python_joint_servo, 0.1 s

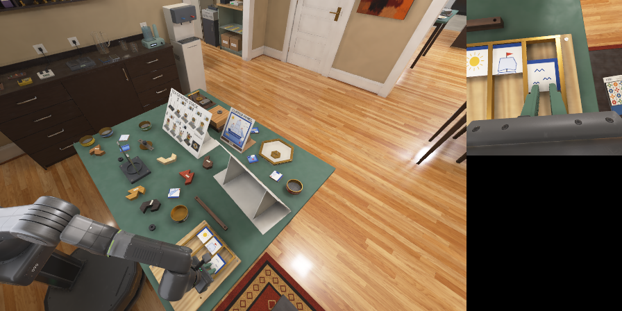R joints 2 77 33 31 53 113, 850 1 856, 34 39 -85, 76 -65 0, 16. Torso joints 530. Base. Camera 969 -182 1728, -8 67 -73, 99 10 -1
arm.servo_j([0.043, 1.348, 0.584, 0.537, 0.920, 1.968])
arm.gripper.move(0.016)
torso.move(0.530)
base.move(0.000, 0.000, 0.000)

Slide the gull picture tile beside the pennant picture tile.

arm.servo_j([0.017, 1.382, 0.512, 0.515, 0.938, 2.019])
